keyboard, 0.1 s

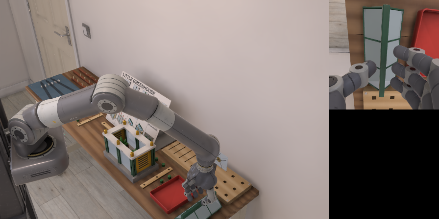R 116 1097 968, -6 100 6, -64 -8 76, 24, tips 0 -25 176, 30 23 178, 0 23 178, -30 23 178. Camera 2026, -1 57 82, 100 2 0

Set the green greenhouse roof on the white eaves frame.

> d1 w1
